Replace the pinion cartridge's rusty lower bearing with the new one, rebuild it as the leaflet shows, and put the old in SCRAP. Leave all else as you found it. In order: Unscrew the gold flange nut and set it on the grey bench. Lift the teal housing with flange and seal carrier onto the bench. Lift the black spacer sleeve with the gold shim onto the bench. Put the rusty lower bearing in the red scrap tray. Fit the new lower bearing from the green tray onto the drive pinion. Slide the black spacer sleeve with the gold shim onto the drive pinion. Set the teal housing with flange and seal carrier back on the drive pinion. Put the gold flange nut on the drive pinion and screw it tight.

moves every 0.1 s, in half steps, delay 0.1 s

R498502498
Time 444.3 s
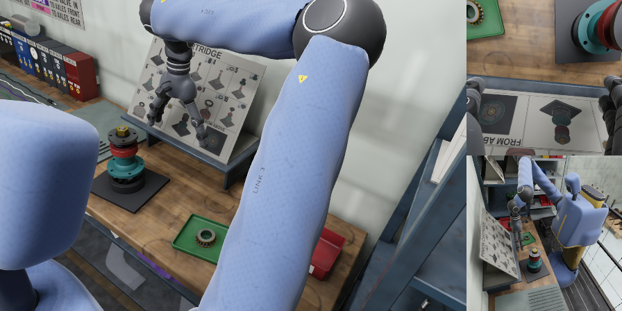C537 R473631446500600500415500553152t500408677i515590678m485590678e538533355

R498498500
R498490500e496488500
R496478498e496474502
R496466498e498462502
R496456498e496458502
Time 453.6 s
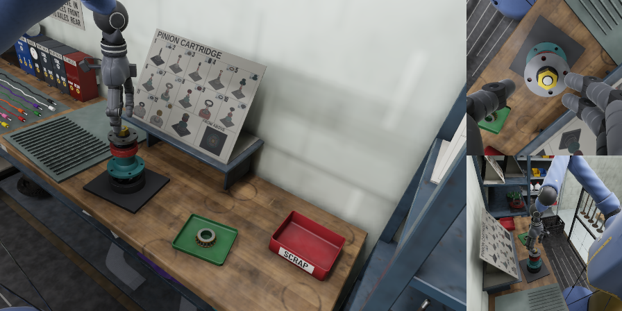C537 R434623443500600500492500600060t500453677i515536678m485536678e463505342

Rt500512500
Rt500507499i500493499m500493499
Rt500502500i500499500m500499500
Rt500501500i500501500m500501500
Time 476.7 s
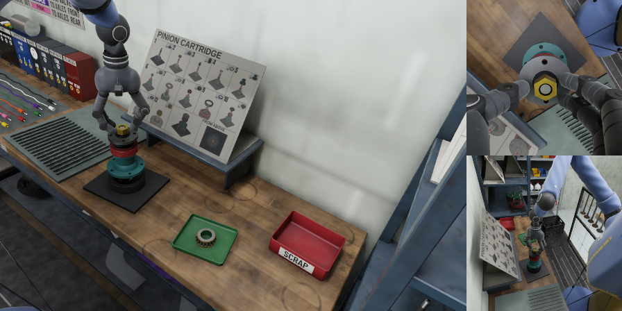C537 R434630444500600501400500494038t500469676i515530678m485529678e458500345

R496500500498594500500e518520495
R496502500500596500500
R494502500500594500500e518520495
R496502498498594500500
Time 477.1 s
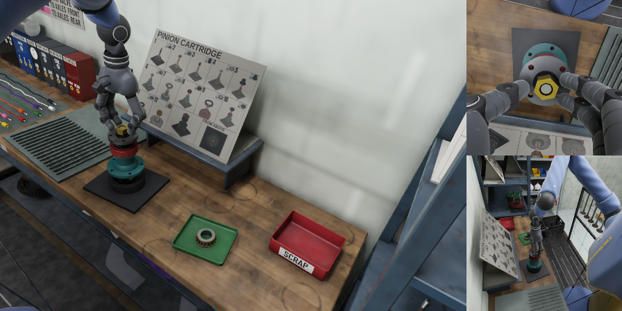C537 R434630443500600500419499559038t500469676i515530678m485529678e462505344

R496502500498594500500
R496502502498594498500e516522497
R496502502500592498500
R494502502500580500500e510514498
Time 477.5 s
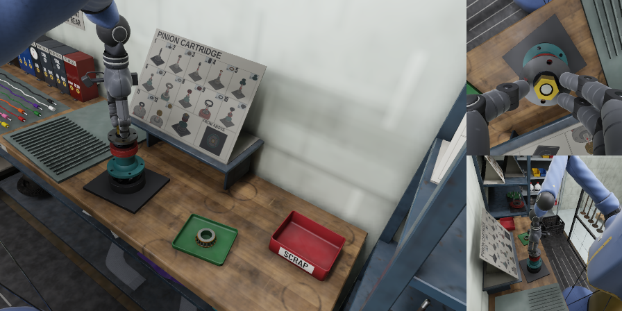C537 R434630443500600500467500594038t500469676i515530678m485529678e465509344

R496502500500562500500t500503500i500496500m500496500
R496500500498536500500t500511500i500488500m500488500
hold
R496502502500502500500t500501500i500499500m500499500
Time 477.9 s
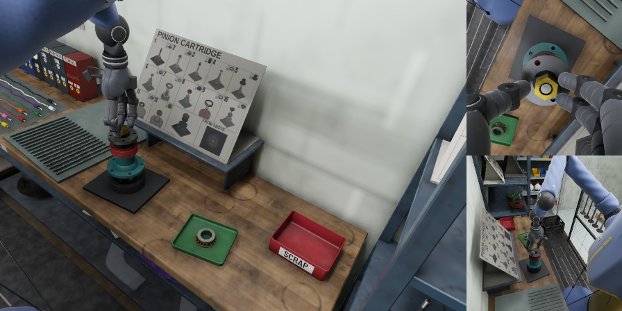C537 R434630443500600500513500599026t500475676i515524678m485524678e467511345

Rt500506497i500495497m500494497
Rt500517492i500487494m500487494
Rt500523490i500482493m500482493
R496500500500496500500t500520491m500482493
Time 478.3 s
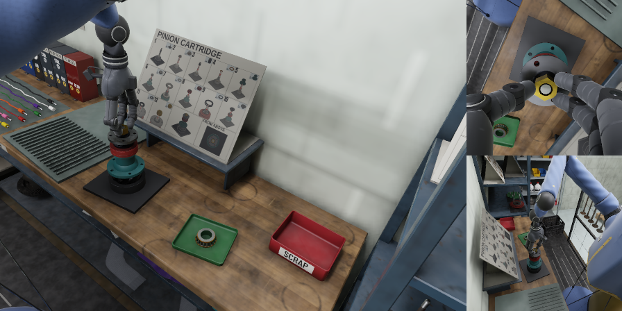C537 R434630443500600500513500599022t500478675i515522677m485522678e467511344

R498500500500478500500t500522491i500482494m500480493
R498500502500454500500
R498498502500430500500e486478499
R498498502500412500500
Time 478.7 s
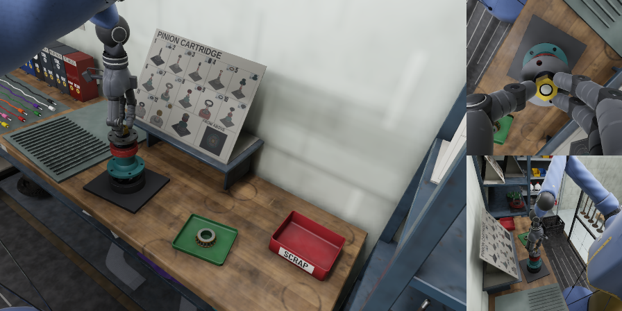C537 R434630443500600500497500600020t500479675i515521677m485522677e467511344

R498500502500406498500
R498500502500404500500e480474499
R498498502500404500500
R498498502500404500500
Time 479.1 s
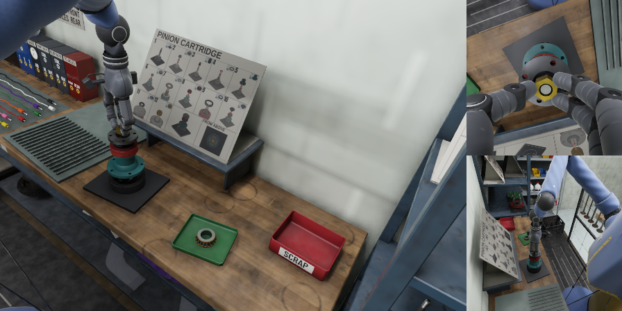C537 R434630443500600500436500577020t500479675i515521677m485522677e463506345

R498500502502406500500e482476499
R498500502502406500500
R498498502500404500500e478472501
R498498502500404500500
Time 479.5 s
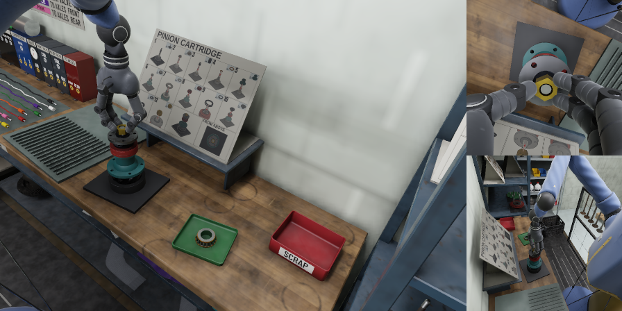C537 R434630444500600500400500510020t500479675i515520677m485522678e458500346

R498498502500404500500e476474501
R498498502500406500500
R496498502500404500500e474472503
R496498502502404500500
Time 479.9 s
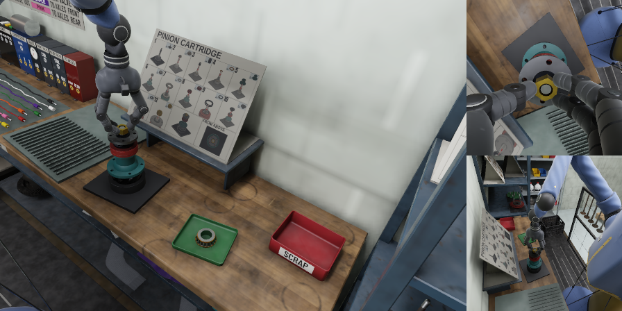C537 R434630444500600500413500451020t500479675i515520677m485522678e454496347

R496498502502404500500e474474501
R496498500500406500500
R496498500500404500500e470474503
R498498502500406500500
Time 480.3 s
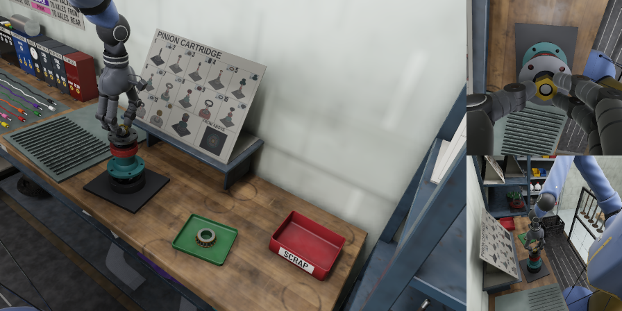C537 R434630444500600500465500406020t500478675i515520677m485521678e449491348

R498498500502404500500e470474503
R498498500502404500500
R498498500500406500500
R498498500500406500500e468476505
